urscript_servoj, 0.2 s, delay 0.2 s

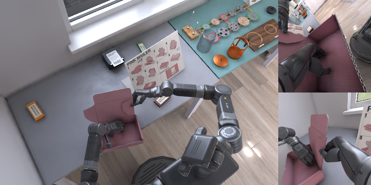R joints 56 43 -69 99 91 -27 30, 485 -14 148, -20 76 -61, 93 35 13, 0, tips 30 51 118, 18 58 126, 4 45 121, -12 47 119, -28 52 109. L joints 44 40 -51 93 84 -72 -57, 430 136 23, 2 1 -100, 5 100 1, 51, tips 15 -14 124, 21 -80 126, 3 -80 125, -13 -80 121, -27 -82 109. Torso joints 298. Base. Camera 42 315 1428, 34 -29 -89, -56 -83 5
servoj([0.9849, 0.7518, -1.2079, 1.7311, 1.5874, -0.4629, 0.5152]) # right
rq_move(255) # right
set_thumb([0.030, 0.051, 0.118]) # right
set_index([0.018, 0.058, 0.126]) # right
set_middle([0.004, 0.045, 0.121]) # right
set_ring([-0.012, 0.047, 0.119]) # right
set_little([-0.028, 0.052, 0.109]) # right
servoj([0.7611, 0.6894, -0.8970, 1.6298, 1.4690, -1.2615, -0.9954]) # left
rq_move(120) # left
set_thumb([0.015, -0.014, 0.124]) # left
set_index([0.021, -0.080, 0.126]) # left
set_middle([0.003, -0.080, 0.125]) # left
set_ring([-0.013, -0.080, 0.121]) # left
set_little([-0.027, -0.082, 0.109]) # left
set_torso([0.298])
set_base([0.000, 0.000, 0.0000])

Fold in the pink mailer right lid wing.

servoj([0.8856, 0.6468, -1.0641, 1.5468, 1.9393, -0.5476, 0.2300]) # right
set_thumb([0.021, 0.071, 0.107]) # right
set_index([0.020, 0.037, 0.117]) # right
set_middle([0.005, 0.045, 0.121]) # right
set_ring([-0.012, 0.047, 0.120]) # right
servoj([0.7592, 0.6902, -0.8988, 1.6309, 1.4662, -1.2611, -0.9952]) # left
set_thumb([0.015, -0.013, 0.124]) # left
set_index([0.022, -0.079, 0.125]) # left
set_ring([-0.012, -0.080, 0.121]) # left
set_base([0.000, 0.000, -0.0002])
